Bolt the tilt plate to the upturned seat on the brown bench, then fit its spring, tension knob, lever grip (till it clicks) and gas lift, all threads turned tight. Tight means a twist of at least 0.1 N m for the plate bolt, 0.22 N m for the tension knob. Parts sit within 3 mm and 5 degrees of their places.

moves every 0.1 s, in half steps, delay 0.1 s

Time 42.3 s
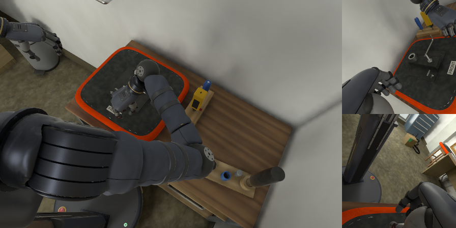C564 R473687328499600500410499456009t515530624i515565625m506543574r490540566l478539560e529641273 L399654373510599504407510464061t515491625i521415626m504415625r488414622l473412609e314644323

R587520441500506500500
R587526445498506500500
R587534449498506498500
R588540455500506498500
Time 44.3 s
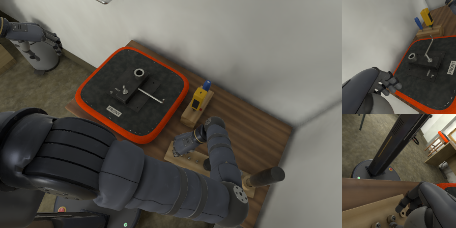C564 R525720302499600500405499468009t515530624i515565625m506543574r490540566l478539560e538627250 L399654373510599504407510464061t515491625i521415626m504415625r488414622l473412609e314644323

R500504498
hold
R500500500
Rt500504500i500498500
Rt500505500i500497500
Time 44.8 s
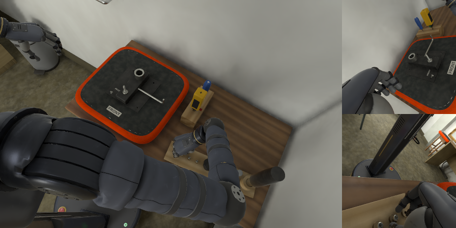C564 R524721302500600500405500468009t515530624i515565625m506543574r490540566l478539560e537629251 L399654373510599504407510464061t515491625i521415626m504415625r488414622l473412609e314644323

hold
Rt500504500i500496500
Rt500504500
Ri500496500
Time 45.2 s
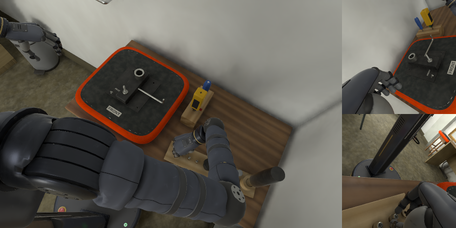C564 R524721302500600500405500468002t515535624i516561625m506543574r490540566l478539560e537629251 L399654373510599504407510464061t515491625i521415626m504415625r488414622l473412609e314644323

Rt500504500i500496500
Rt500501499i500499499r500500499l500500499
Ri500499499m500500499r500500498
Rt500501499m500500498l501500498
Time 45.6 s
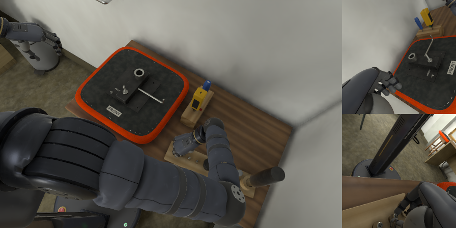C564 R524721302500600500405500468000t515536624i516559625m506543574r490540566l478539560e537629251 L399654373510599504407510464061t515491625i521415626m504415625r488414622l473412609e314644323

Rr500500498
Rm500500498
hold
Rl500501499
hold
R502500502
hold
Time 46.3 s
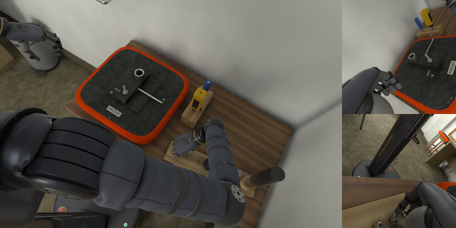C564 R524721302500600500405500468001t515536624i516560625m506544572r490540564l479540557e537629251 L399654373510599504407510464061t515491625i521415626m504415625r488414622l473412609e314644323

hold
R500500500500498498500
R502500502
R502498502500500500500
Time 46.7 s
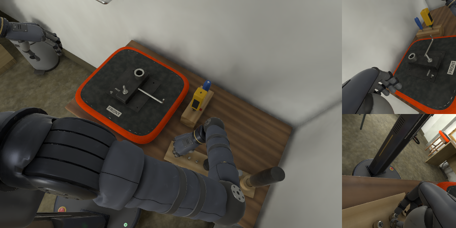C564 R525721302500600500405500468001t515536624i516560625m506544572r490540564l479540557e537629251 L399654373510599504407510464061t515491625i521415626m504415625r488414622l473412609e314644323

hold
Rt501502500
hold
R500496500
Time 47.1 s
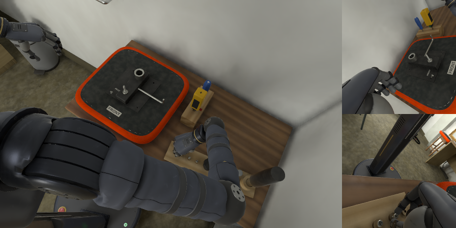C564 R525721303500600500405500468001t515536624i516560625m506544572r490540564l479540557e537629251 L399654373510599504407510464061t515491625i521415626m504415625r488414622l473412609e314644323

R498472502500502500500
R494444506500506500500t500502499
R485430525500516500500
R472426546500528500500
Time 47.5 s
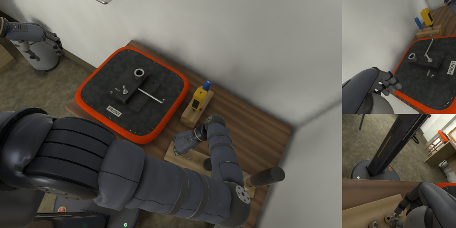C564 R524713304500600500404500471000t516536624i516560625m506544572r490540564l479540557e540623249 L399654373510599504407510464061t515491625i521415626m504415625r488414622l473412609e314644323

R465426556500536500500
R465428558500538500500
R467428558500538502500
R465428558500538502500
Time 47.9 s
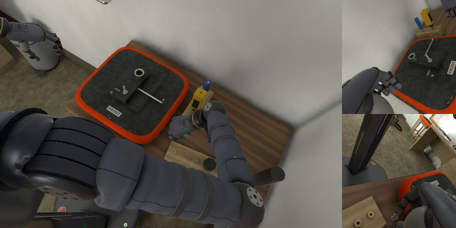C564 R517697316501600500400501498000t516536624i516560625m506544572r490540564l479540557e543617249 L399654373510599504407510464061t515491625i521415626m504415625r488414622l473412609e314644323

R465430558500538500500
R465434560500538500500
R463438562500538500500
R461442562500536500500
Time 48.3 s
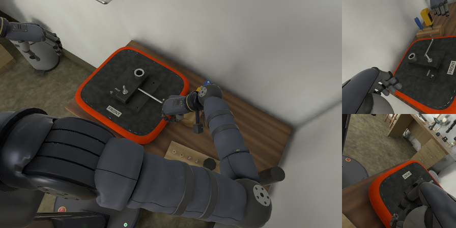C564 R510683327501600499403501523000t516536624i516560625m506544572r490540564l479540557e544615251 L399654373510599504407510464061t515491625i521415626m504415625r488414622l473412609e314644323

R461448564502536502500
R462454566502538502500
R458462568500538500500
R456466573500538500500
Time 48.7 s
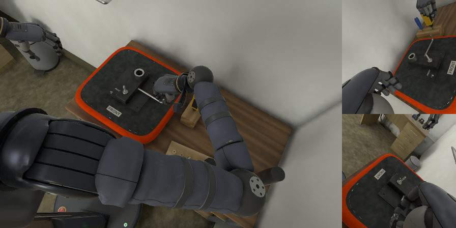C564 R502672342500600500413500549000t516536624i516560625m506544572r490540564l479540557e544618257 L399654373510599504407510464061t515491625i521415626m504415625r488414622l473412609e314644323

R454472577500538500500
R454480577500538500500
R452488579502538500500
R452494581502538500500
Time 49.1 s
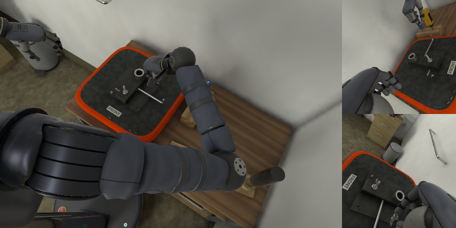C564 R492666358500600499430501572000t516536624i516560625m506544572r490540564l479540557e538628270 L399654373509599504407510464061t515491625i521415626m504415625r488414622l473412609e314644323

R452500581500538500500
R452506579500538500500
R454514575502538500500
R458524568502538500500
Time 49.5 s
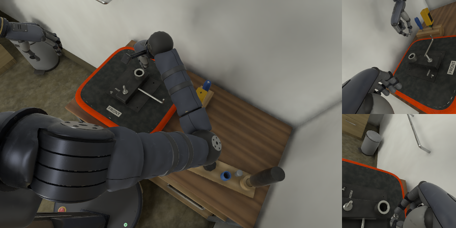C564 R482665376500600499454501589000t516536624i516560625m506544572r490540564l479540557e528638287 L399654373509599504407510464061t515491625i521415626m504415625r488414622l473412609e314644323

R461534562500538500500
R465542558500538500500
R471558550500538500500t499501500
R476572541502538498500
